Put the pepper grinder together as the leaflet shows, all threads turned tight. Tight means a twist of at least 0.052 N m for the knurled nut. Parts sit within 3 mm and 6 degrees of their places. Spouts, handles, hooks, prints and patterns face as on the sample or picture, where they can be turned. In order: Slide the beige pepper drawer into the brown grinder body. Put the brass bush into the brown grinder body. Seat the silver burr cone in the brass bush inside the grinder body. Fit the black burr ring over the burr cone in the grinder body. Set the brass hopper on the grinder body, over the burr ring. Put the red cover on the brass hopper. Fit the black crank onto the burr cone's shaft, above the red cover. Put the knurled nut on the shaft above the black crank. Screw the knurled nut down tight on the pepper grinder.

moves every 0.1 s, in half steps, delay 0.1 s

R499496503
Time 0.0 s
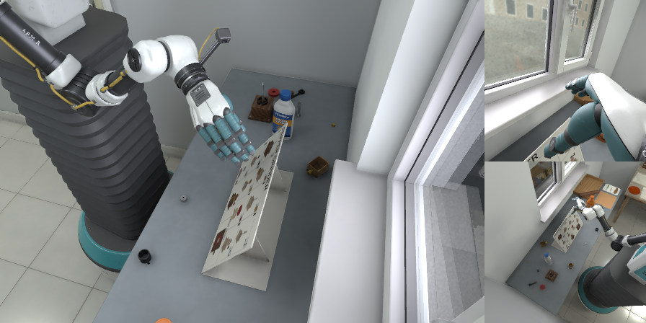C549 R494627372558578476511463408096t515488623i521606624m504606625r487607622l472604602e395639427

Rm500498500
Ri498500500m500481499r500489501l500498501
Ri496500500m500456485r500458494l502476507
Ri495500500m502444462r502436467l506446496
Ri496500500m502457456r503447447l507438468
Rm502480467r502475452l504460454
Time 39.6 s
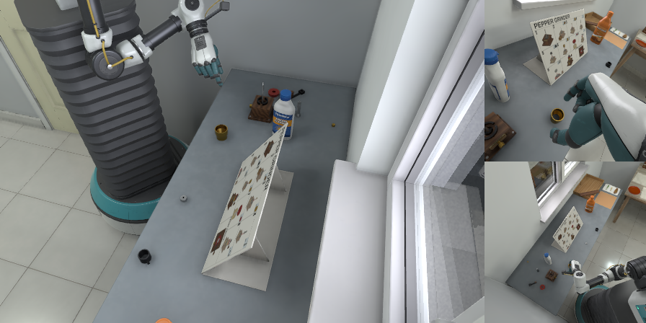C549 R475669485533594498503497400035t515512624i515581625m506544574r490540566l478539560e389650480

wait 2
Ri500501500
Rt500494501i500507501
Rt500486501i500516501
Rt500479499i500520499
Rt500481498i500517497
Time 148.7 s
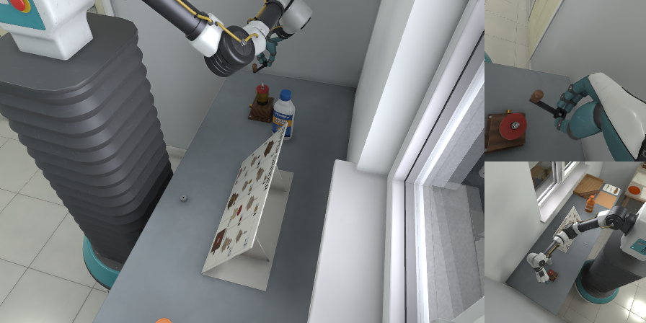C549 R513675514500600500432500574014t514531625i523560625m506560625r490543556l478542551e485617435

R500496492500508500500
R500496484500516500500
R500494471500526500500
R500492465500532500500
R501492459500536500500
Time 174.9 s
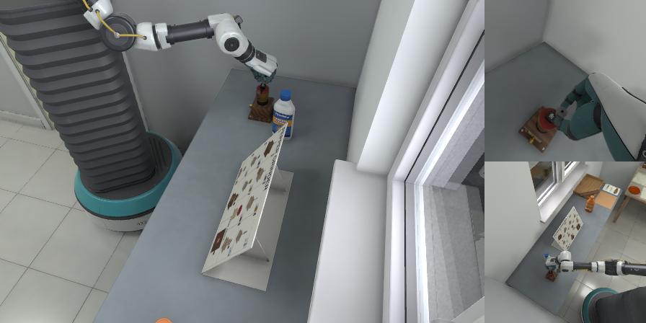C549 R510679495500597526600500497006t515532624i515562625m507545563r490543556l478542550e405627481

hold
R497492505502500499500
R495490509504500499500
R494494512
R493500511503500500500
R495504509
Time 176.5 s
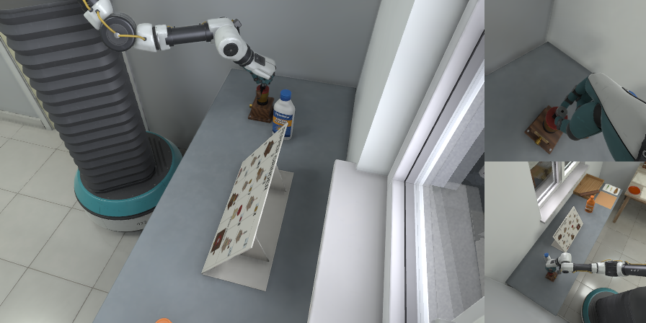C549 R510683497501596529600500497006t515533624i515562625m507545563r490543556l478542550e405628483

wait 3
Rt500506499i501492498
Rt500502499i500497499
Rt500499500i500501500
Rt500497500i500503500
Rt500495500i500505500
Rt500485500i500514500m500499505r500498504l500498504
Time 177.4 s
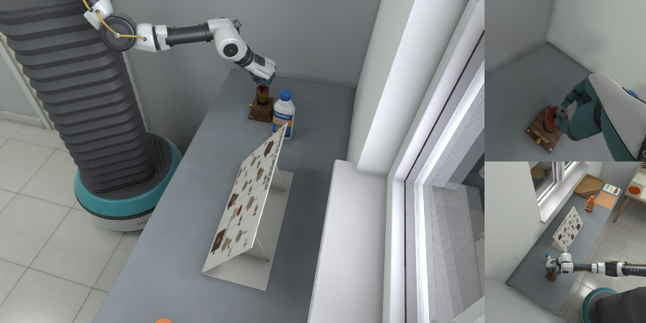C549 R510683497501596529600500497009t515531624i515565625m507545563r490543556l478542550e405628483

Ri500512500m500499506l500499503
Ri500508500m499500506r500498507l501498506
Rt500496500m499500506r500500504l501499502
Rm500500506r500500504l501498503
Rr500500502l501499503
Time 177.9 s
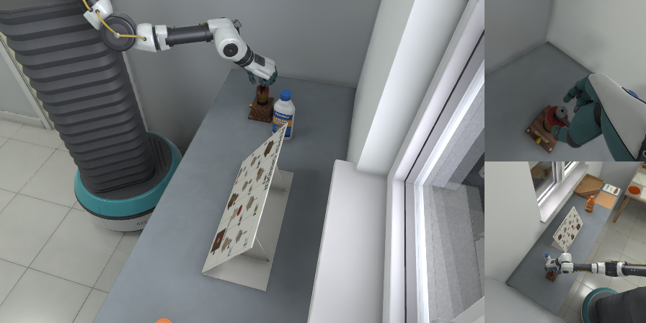C549 R510683497501596529600500497029t515517624i515577625m506544570r490541562l478540556e405628483

R494494502493500501500m500500502r500500502
R490494503484500500500r500500502l500500502
R487494506480500501500l500500501
R485496507480500501500r500499501
R485496507480500501500
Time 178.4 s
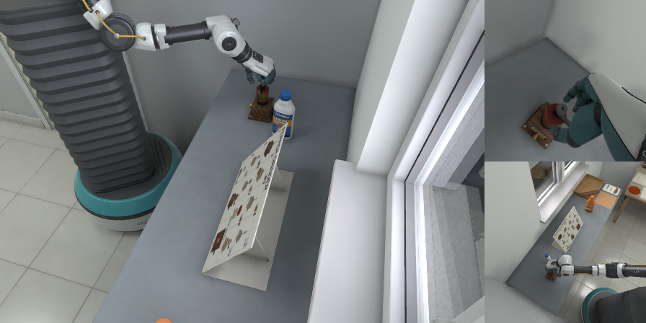C549 R508683497500598518600500497029t515516624i515577625m506544574r490541565l479539559e403629485

R487494506480500501500
R487494506480500501500
R485494504480500501500
R486496496487500500500
R487496487i500495500
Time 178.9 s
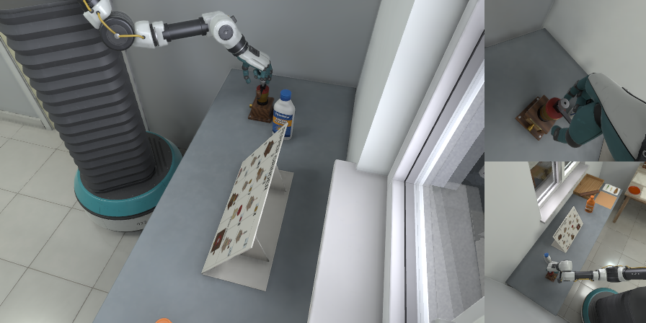C549 R505682498500600501600500497031t515516624i515582626m506544574r490540566l479539559e401631491

R482496484
R476496489i500493500
R474498500i501493500
R477498510i501494499
R485496517
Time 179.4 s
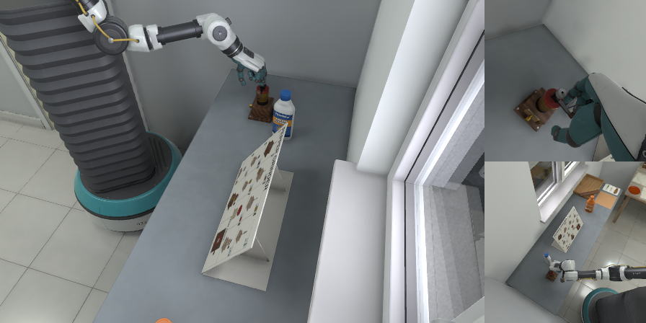C549 R501683495500600500600500497029t515516624i514577626m506544574r490540566l479539559e397633488

R491496520i501498500
R499498521
R503498520i501501500
R511496517i500503500
R516498510i500504500
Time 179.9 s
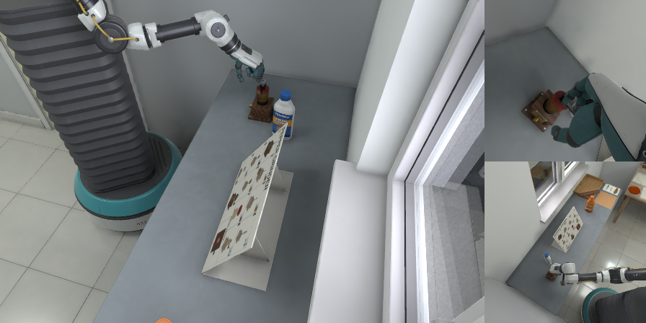C549 R500682500500600500600500497027t515516624i516572625m506544574r490540566l479539559e395634491

R520496502i499505501
R521496494i499508501
R516496482i498510501
R512496473i497513501
R502498468i497509500
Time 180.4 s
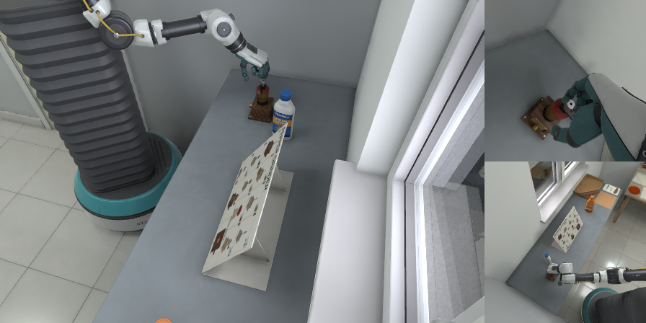C549 R504682501500600501600500498029t515517624i517578626m506544574r490540566l479539559e400632493

R492498473i497501500
R482496484i499498500
R477494493i500496500
R477496503i501495500
R479498509i501495500
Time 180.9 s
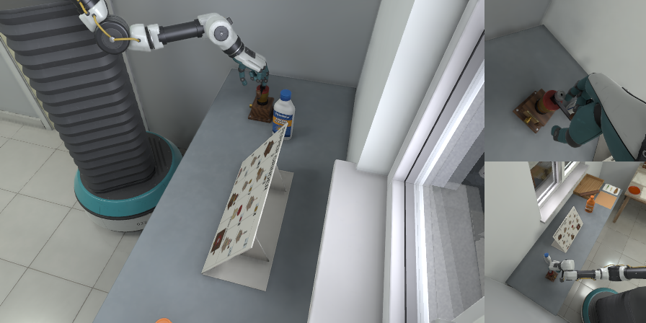C549 R502682495500600500600500497031t515516624i514581626m506544574r490540566l479539559e398633488

R487498516i501496500
R491496520i502497500
R497496525i502498500
R506498526m500500501
R513498520i501502500
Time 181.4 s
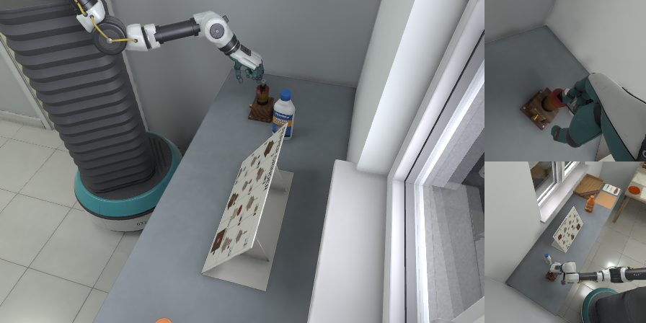C549 R499682498500600500600500497028t515516624i515575625m506544574r490540566l479539559e395634490

R519498511
R521496501i500506500
R521496491i499508501
R516496482i498508501
R508496475i498508501
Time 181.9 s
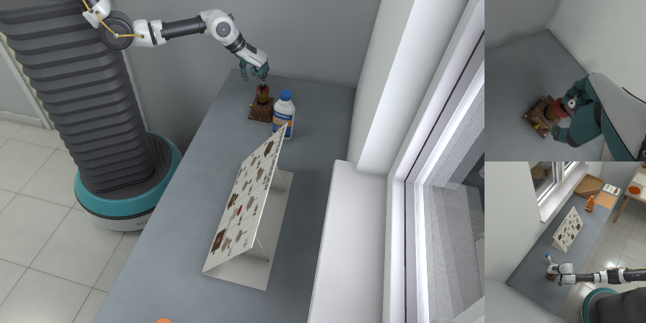C549 R503683501500600501600500498027t515517624i517573625m506544575r490540566l479539559e399632493

R498498471i498503500
R490498477i498498499
R482496484i498496499
R478496492i499495499
R478496502i500495500
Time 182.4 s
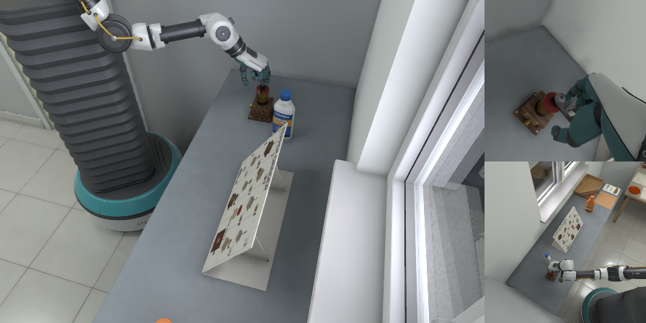C549 R503683495500600500600500497031t515516624i514581625m506544575r490540566l479539559e399632489

R479496509i500496500
R484496515i501496500
R491496520i501497500
R499498524
R504496525i501500501
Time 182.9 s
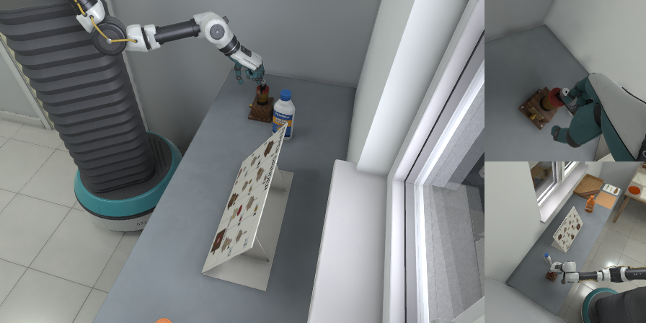C549 R499682498500600500600500497028t515516624i514575625m506543574r490540566l479539559e395634489

R512496518i501502501
R519498511
R521496501i500505501
R519498492i499509501
R516498482i498510501
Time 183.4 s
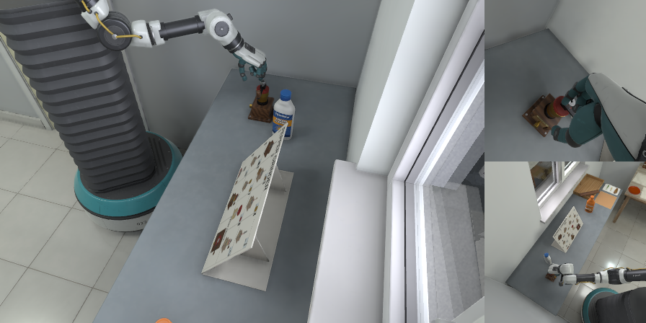C549 R502682501500600501600500497026t515517624i517571625m506543574r490540566l479539559e398633493

R510498474i497511500
R503498478i497507499
Ri498500499
Ri499498500
Ri500496500
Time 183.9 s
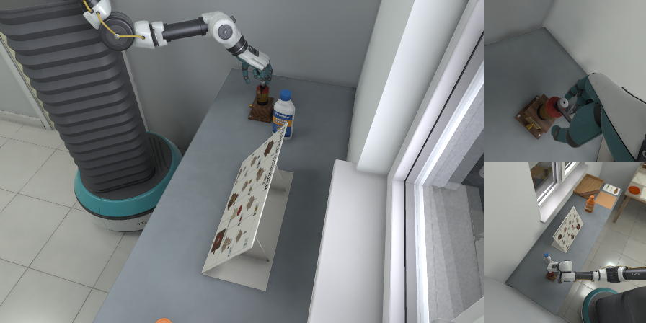C549 R505683498500600500600500497032t515517624i514584625m506544575r490540566l479539559e400632491

R497496502i500495500
Ri501493500
Ri501492500
R496496498i501491500
R495496494i501491500
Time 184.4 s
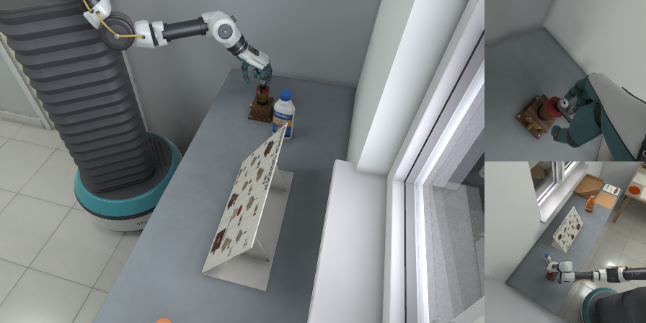C549 R505682498500600500600500497032t515516624i514582625m506544575r490540566l479539559e400632491

R493498491i501491499
R490498490i502490499
R487498493
R486496496i502491499
R486496498
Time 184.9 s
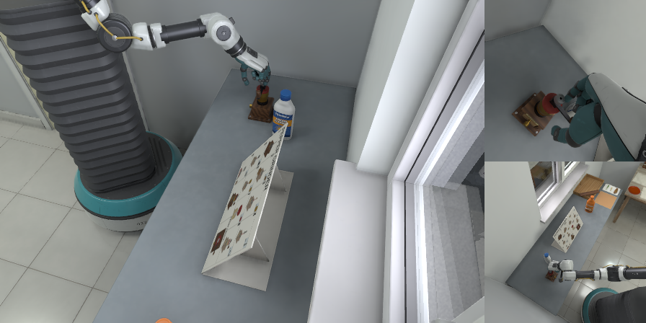C549 R504683495500600500600500497029t515516624i514578625m506544575r490540566l479539559e399632489

R486496501i502494500
R485498504
R487496506i501500501
R489496506i500502500
R491496507i499504500
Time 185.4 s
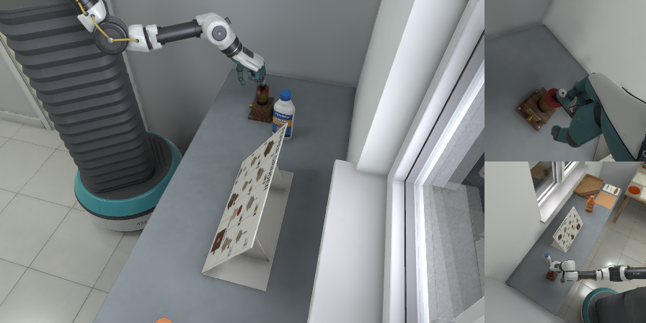C549 R500682496500600500600500497026t515517624i516571625m506544575r490540566l479539559e396633488

R490498510i499505500
R492496512i499505500
R496496514i499505500
R500496513
R503496513i499504501
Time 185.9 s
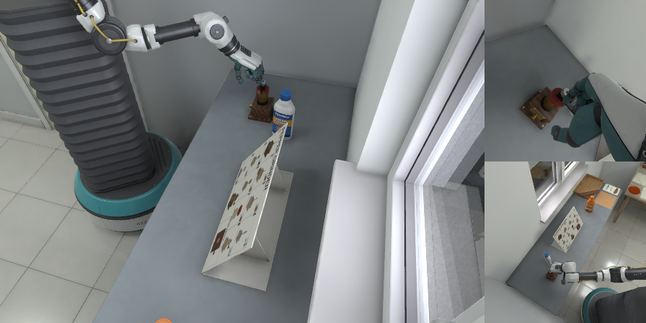C549 R499683498500600500600500497028t515517624i515575625m506544575r490540566l479539559e395634489

R506496513i500505501
R507496512
R509496511i500507501
R511496507i500508500
R514496504i499509500
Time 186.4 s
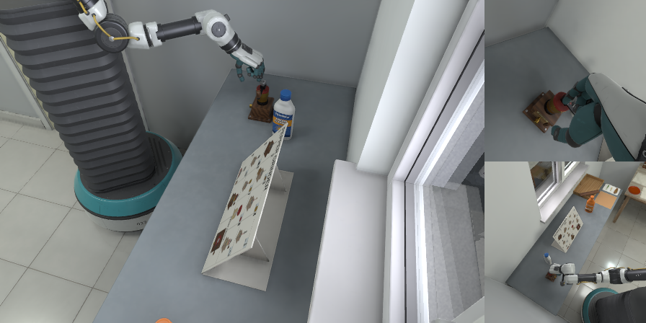C549 R500682501500600500600500497027t515517624i516573625m506543574r490540566l479539559e396634492

R514498499i499510500
R513498494i498510500
R511498491i498509500
R508498488
R506498488i498502500
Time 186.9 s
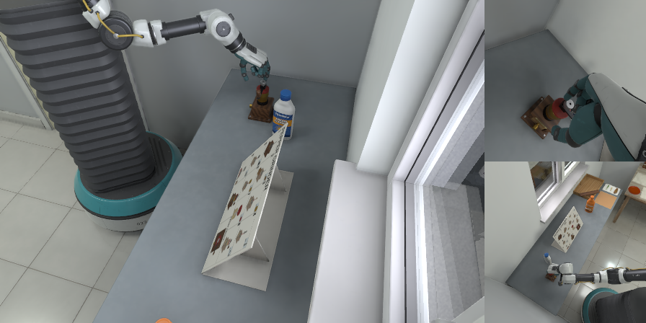C549 R504682501500600501600500498032t515517624i515583625m506544575r490540566l479539559e399633493

R503498488i498498500
R500496490i499496500
R497496490i500495500
R497496490i501494500
R494498489i501493500
